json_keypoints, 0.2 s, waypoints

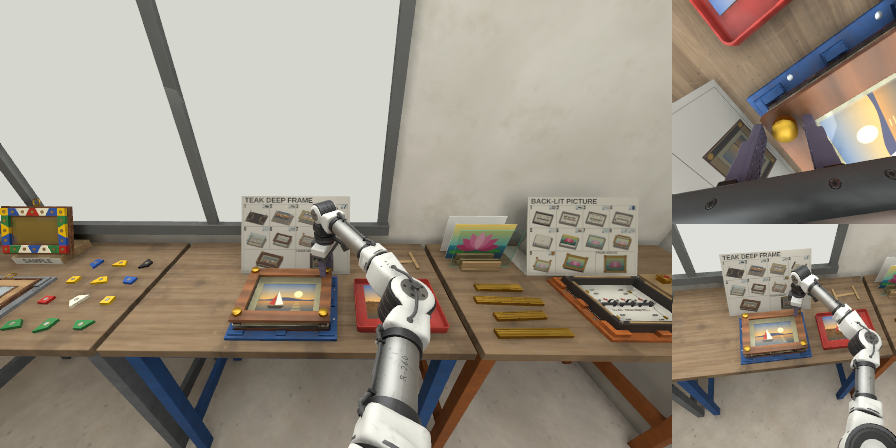R 889 42 68, -1 0 -100, -93 37 0, 40. Base. Camera 260 1 624, 86 1 -51, 1 -100 0
{"arm": {"points": [890.0, 42.5, 188.4, 917.5, 30.8, 68.3, 861.3, 53.3, 68.5]}, "base": [0.0, 0.0, 0.000]}

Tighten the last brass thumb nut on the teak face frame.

{"arm": {"points": [888.1, 42.0, 219.8, 941.2, 21.1, 99.7, 834.5, 63.1, 100.0]}, "base": [-0.1, 0.7, -0.001]}
